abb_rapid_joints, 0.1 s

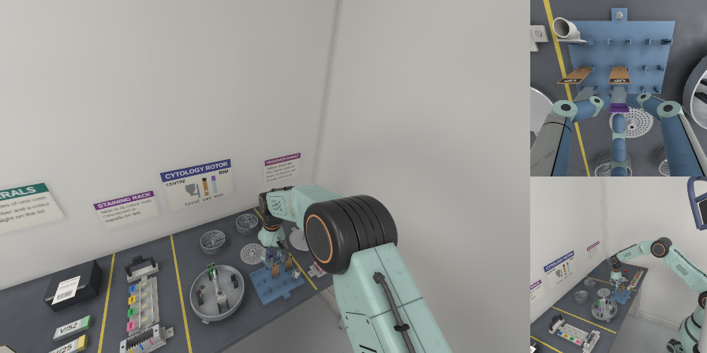R joints -13 42 74 -2 55 -69, 574 135 84, 0 0 -100, 12 99 0, 24, tips 0 -20 146, 17 10 147, -17 10 146. Torso joints 246. Base. Head -5 30. Camera 64 202 720, 87 -8 -49, -9 -100 0
MoveAbsJ [-12.8,41.6,73.8,-2.3,55.5,-69.0], vmax, fine, tool0;
g_MoveTo 23.9;
Set_thumb [0.0,-20.2,146.1];
Set_index [17.1,9.9,146.5];
Set_middle [-17.2,10.1,146.3];
Set_torso [246.4];
Set_base [0.0,0.0,0.0];
Set_head [-5.0,29.6];

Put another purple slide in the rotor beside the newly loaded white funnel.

MoveAbsJ [-12.8,41.5,73.8,-2.4,55.4,-68.9], vmax, fine, tool0;
g_MoveTo 22.4;
Set_thumb [0.0,-18.2,146.1];
Set_index [15.1,9.0,146.5];
Set_middle [-15.3,9.1,146.3];
